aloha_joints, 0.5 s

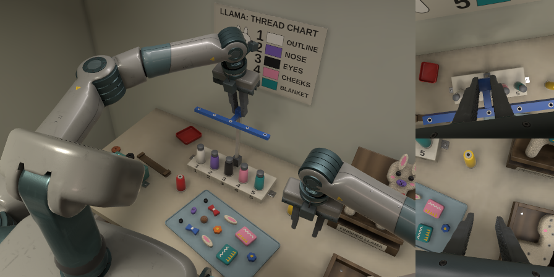R joints 78 63 -69 138 -97 99 83, 458 -306 147, 18 -3 -98, -17 -99 0, 43. L joints 101 5 -87 67 -93 88 47, 747 -50 260, 26 -6 -96, -25 -97 -1, 21. Torso joints 681. Base. Camera -134 -248 921, 71 25 -65, 32 -95 -1
[1.765, 0.093, -1.521, 1.162, -1.622, 1.528, 0.819, 0.16, 1.358, 1.101, -1.213, 2.416, -1.693, 1.731, 1.445, 0.33, 0.681, 0.000, 0.000, 0.000]

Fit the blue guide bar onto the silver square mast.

[1.750, 0.098, -1.527, 1.175, -1.631, 1.515, 0.826, 0.01, 1.358, 1.101, -1.213, 2.415, -1.693, 1.730, 1.444, 0.33, 0.681, 0.000, 0.000, 0.000]
